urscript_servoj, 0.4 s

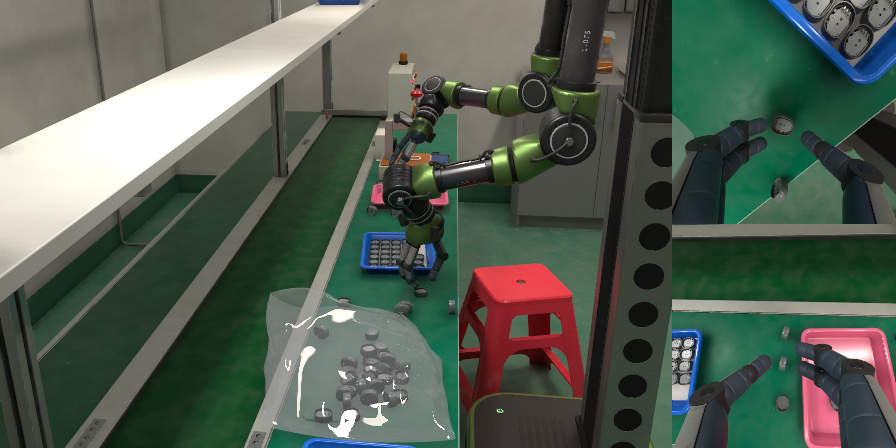R joints 38 -4 92 48 -99 36, 468 -352 152, 52 7 -85, 14 -99 0, 26, tips 0 -22 145, 12 21 147, -12 21 147. L joints -3 -4 79 26 -105 41, 367 160 45, 2 0 -100, -78 -63 -2, 36, tips 0 27 146, 12 -26 146, -12 -26 146. Torso joints 776. Base. Camera 304 1668 749, 16 -92 -36, -99 -16 -2
servoj([0.6596, -0.0618, 1.5989, 0.8429, -1.7303, 0.6213]) # right
rq_move(203) # right
set_thumb([0.000, -0.022, 0.145]) # right
set_index([0.012, 0.021, 0.147]) # right
set_middle([-0.012, 0.021, 0.147]) # right
servoj([-0.0466, -0.0651, 1.3839, 0.4585, -1.8271, 0.7182]) # left
rq_move(182) # left
set_thumb([0.000, 0.027, 0.146]) # left
set_index([0.012, -0.026, 0.146]) # left
set_middle([-0.012, -0.026, 0.146]) # left
set_torso([0.776])
set_base([0.000, 0.000, 0.0000])

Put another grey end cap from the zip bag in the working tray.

rq_move(201) # right
set_index([0.012, 0.021, 0.146]) # right
set_middle([-0.012, 0.021, 0.146]) # right
servoj([-0.0523, -0.0341, 1.2744, 0.4525, -1.7481, 0.7116]) # left
rq_move(183) # left
set_thumb([0.000, 0.027, 0.145]) # left
set_base([0.000, 0.000, 0.0002])
